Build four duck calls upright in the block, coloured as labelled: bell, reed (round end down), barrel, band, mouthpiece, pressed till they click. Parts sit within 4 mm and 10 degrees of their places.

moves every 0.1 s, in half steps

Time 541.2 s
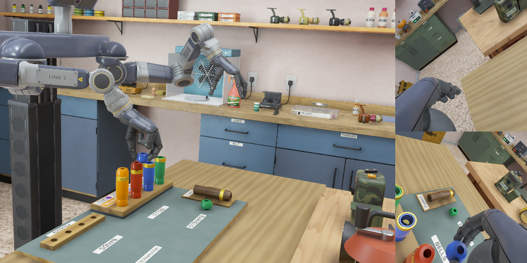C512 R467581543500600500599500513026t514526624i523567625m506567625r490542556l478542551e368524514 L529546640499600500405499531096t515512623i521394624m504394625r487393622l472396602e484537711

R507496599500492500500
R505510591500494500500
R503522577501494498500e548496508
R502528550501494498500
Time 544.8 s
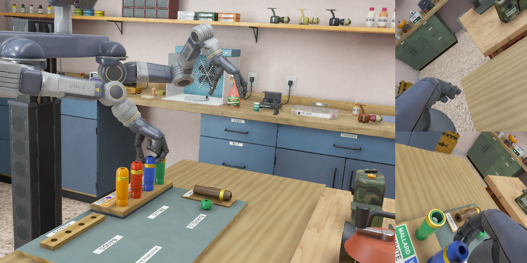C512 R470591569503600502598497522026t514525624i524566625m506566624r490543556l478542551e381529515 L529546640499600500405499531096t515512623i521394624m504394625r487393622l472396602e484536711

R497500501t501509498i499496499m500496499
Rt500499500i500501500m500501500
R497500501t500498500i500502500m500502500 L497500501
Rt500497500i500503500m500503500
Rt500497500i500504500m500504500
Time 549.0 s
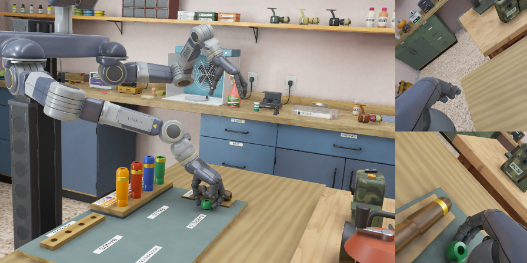C512 R514616550500600500599500487031t515524624i524569625m507570625r490540566l479539560e415544531 L529546640499600500405499531096t515512623i521394624m504394625r487393622l472396602e484537711

Rt500499500i500501500m500499500
Rt501512497i499496499m499496499r500500499l500501499
Rt502524492i498490497m500491496r500500497l501500498
Rt503533488i498485496m499486494l501500497
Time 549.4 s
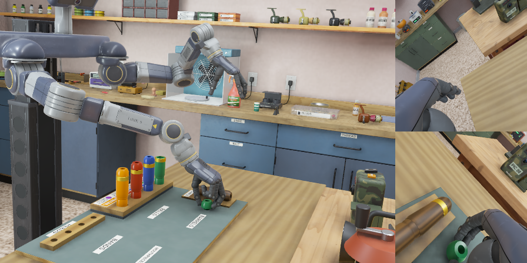C512 R514616550500600500599500487027t515527624i523569625m506569625r490540564l479539558e415544531 L529546640499600500405499531096t515512623i521394624m504394625r487393622l472396602e484537711

Rt503530489i498484495m500485494r500500497l501500497
R497496501i498483495r500500497
R494480501500498500500m500485494r500500497l500500498
R492458504500494500500r500500497l500500498
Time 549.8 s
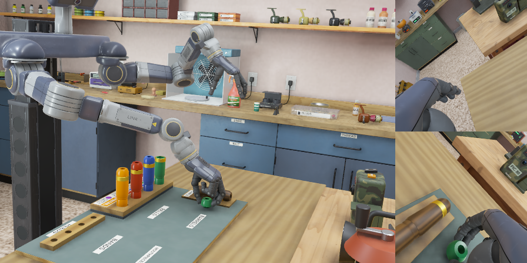C512 R514613550500600500599500488026t515527624i524568625m507568625r490540561l479539555e415543531 L529546640499600500405499531096t515512623i521394624m504394625r487393622l472396602e484537711

R479434517499488497500
R460420533499486497500r500500497l500501498e473454476 Le502500497
R444420546500486500500e470450477
R433432558500484500500e464452478
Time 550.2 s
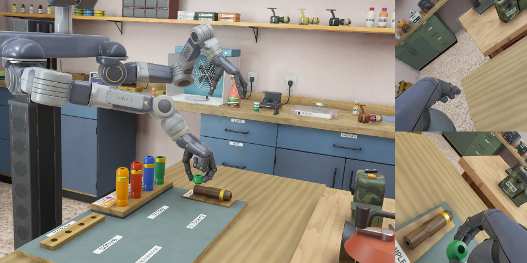C512 R505597558501600500600499498026t515527624i524568625m506568625r491540558l479540553e408534526 L529546640499600500405499531096t515512623i521394624m504394625r487393622l472396602e484537711

R427446564500484500500r499501498l500501498e465460481
R422454568500484500500e465464483
R422458571502486501500e470470487
R421464569502486501500i498484496r500502499l500501499e476470493
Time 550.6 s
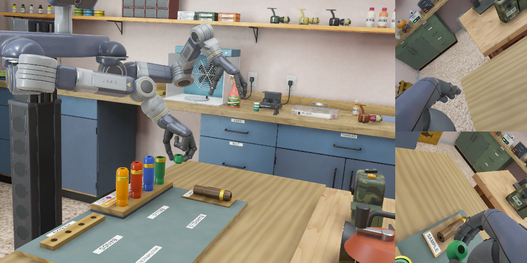C512 R489587573502600500600498510026t515527624i524568625m506568625r490541556l478541551e401525522 L529546640499600500405499531096t515512623i521394624m504394625r487393622l472396602e484537711

R424472569500484500500e478478492
R427484564500484500500e485484497
R449500545500488500500
R471514524502492501500
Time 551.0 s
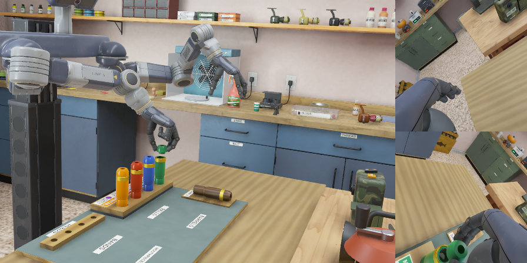C512 R476585584502600499598498520026t515527624i524568625m507568625r490543556l478542551e397521521 L529546640499600500405499531096t515512623i521394624m504394625r487393622l472396602e484537711

R488512511
hold
R497500501500498500500
hold
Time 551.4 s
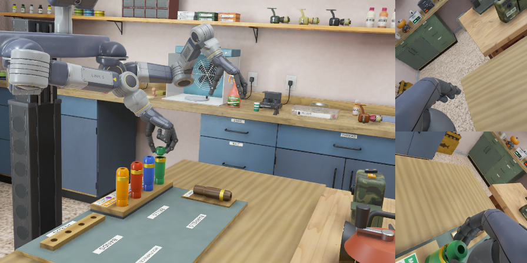C512 R475587585502600500598498522026t515527624i524568625m507568625r490543556l478542551e397522521 L529546640499600500405499531096t515512623i521394624m504394625r487393622l472396602e484537711

hold
hold
hold
hold
R498500499
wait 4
R499502502503500499500
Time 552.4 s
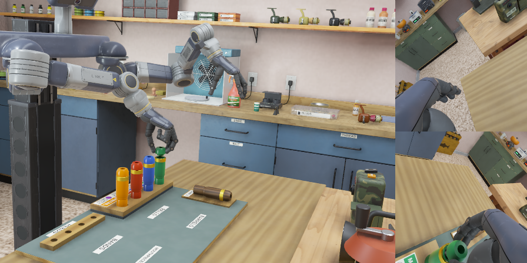C512 R475587585502600500598498521026t515527624i524568625m507568625r490543556l478542551e396523521 L529546640499600500405499531096t515512623i521394624m504394625r487393622l472396602e484537711

R499504502504500501500
R497508501
R497508501
R497510501
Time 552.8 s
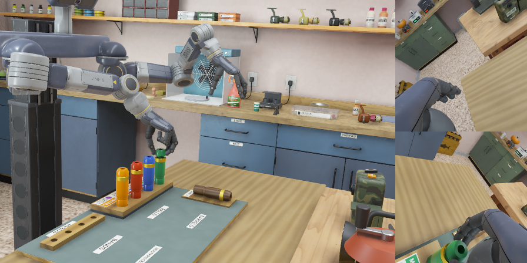C512 R475589585502600502598498521026t515527624i524568625m507568625r490543556l478542551e396524520 L529546640499600500405499531096t515512623i521394624m504394625r487393622l472396602e484537711

R497510501
R497510501
R497508501
R497510501
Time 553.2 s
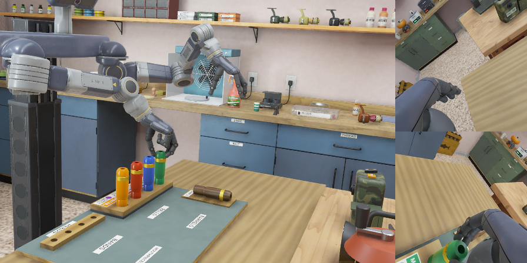C512 R475590585502600502598498521026t515527624i524568625m507568625r490543556l478542551e397526520 L529546640499600500405499531096t515512623i521394624m504394625r487393622l472396602e484537711

R497514501
R497516498
R497520498
R497524498
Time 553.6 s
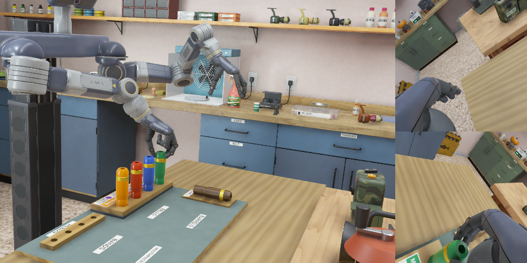C512 R475591585503600502598497522026t515527624i524568625m506568624r490543556l478542551e397527520 L528546640499600500405499531096t515512623i521394624m504394625r487393622l472396602e484537711

R496528499e504508501
R497530498
R497534498
R497538498
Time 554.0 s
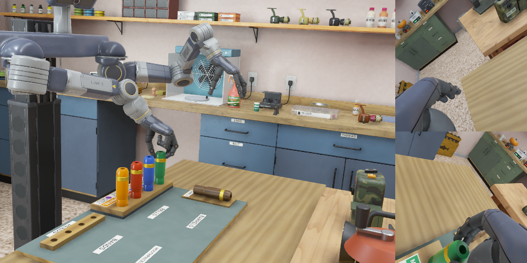C512 R476592585504600502598496522026t514526624i524566625m506566622r490543556l478542551e397526520 L528546640499600500405500531096t515512623i521394624m504394625r487393622l472396602e484537711

R494538498
R500500500500500500500t504532489i498487496m499488498
hold
hold
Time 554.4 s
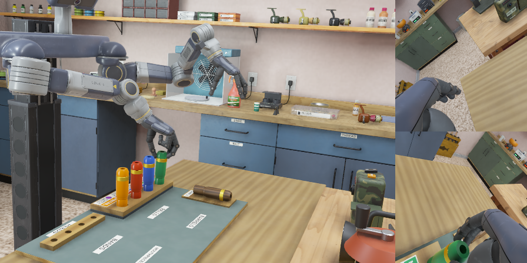C512 R477591585504600502598496522026t514526624i524567625m505567624r490543556l478542551e397527520 L529546640499600500405499531096t515512623i521394624m504394625r487393622l472396602e484537711

Ri498486495m500486495
hold
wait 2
R498502499t502522493i499490497m500490497
R498500499t501507498i500497499m500497499
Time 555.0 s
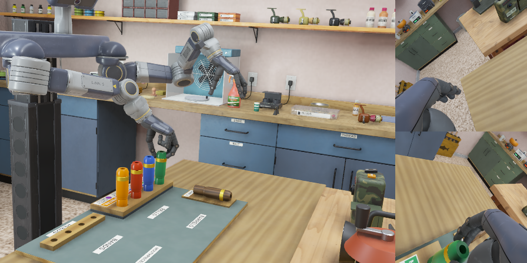C512 R476591585504600502598496522026t514526624i524567625m506567624r490543556l478542551e397527520 L529546640499600500405499531096t515512623i521394624m504394625r487393622l472396602e484537711

Rt500499500i500501500m500501500
R497500501t500498500i500502500m500502500 L497500501
Rt500497500i499503500m500503500
Rt500496500i500504500m500504500
Rt500491500i500508500m500509501r500498503l500499501
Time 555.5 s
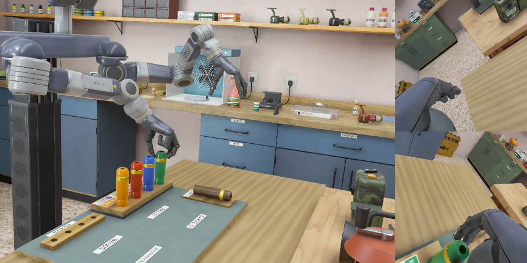C512 R476591585504600502598496522034t514522624i524570625m506571624r490543556l478542551e397527520 L529546640499600500405499531096t515512623i521394624m504394625r487393622l472396602e484537711

R497496501t500495500i500505500m500506501r500498506l501498505
R497482501t501490500i500511500m500512501r500498505l500498504
R497462501t501487500i500514500m501514501l501499506e496476502
R496436502m501511500r500501504e494458505
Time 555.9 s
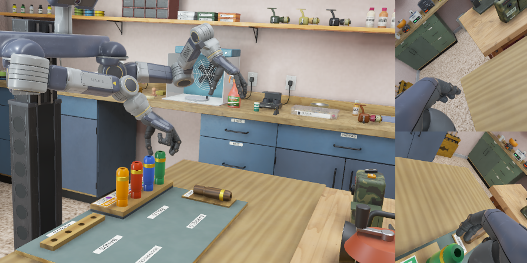C512 R476587585504600502598496522057t515511624i524583625m506584625r490540561l478540555e396524520 L529546640499600500405499531096t515512623i521394624m504394625r487393622l472396602e484537711

R491414503t500493500r500500504l501500504e487452505
R476408510t500498500m500501500r500501503l500500502e483472500
R463416516r500500502e486506493
R464440514e494522491
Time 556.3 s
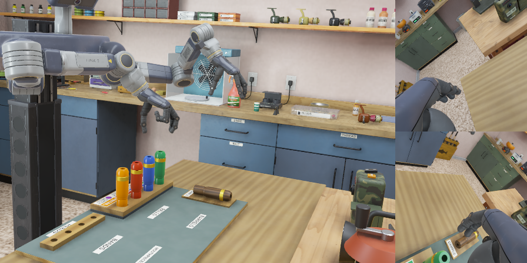C512 R472569588504600502598496522070t515504624i524589625m506589625r490541565l478539559e393518520 L529546640499600500405499531096t515512623i521394624m504394625r487393622l472396602e484537711

R472464510e498512496
R485484504
hold
hold
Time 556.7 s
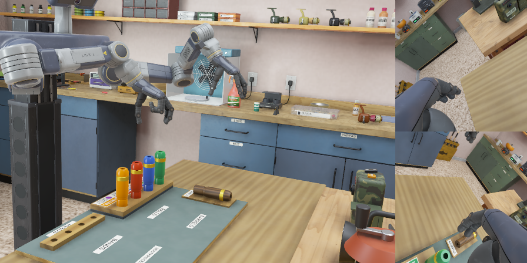C512 R468564589504600502598496522070t515504624i524589625m506589625r490541566l478539559e392520519 L529546640499600500405499531096t515512623i521394624m504394625r487393622l472396602e484537711

hold
R497498501
hold
hold
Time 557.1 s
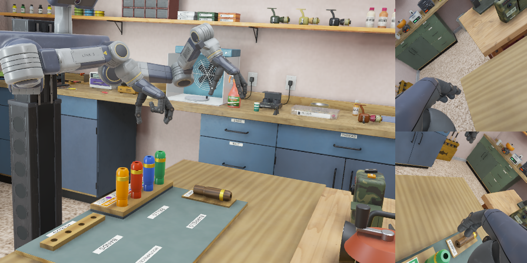C512 R468564589504600502598496522070t515504624i524589625m506589625r490541566l478539559e392520519 L529546640499600500405499531096t515512623i521394624m504394625r487393622l472396602e484537711

hold
hold
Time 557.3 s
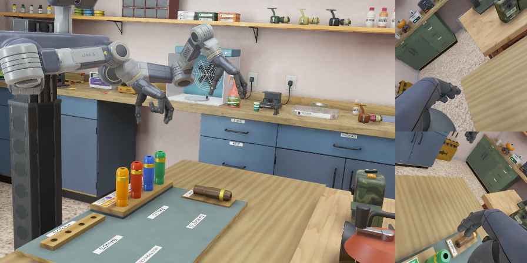C512 R468564589504600502598496522070t515504624i524589625m506589625r490541566l478539559e392520519 L529546640499600500405499531096t515512623i521394624m504394625r487393622l472396602e484537711

hold
R497500501
done
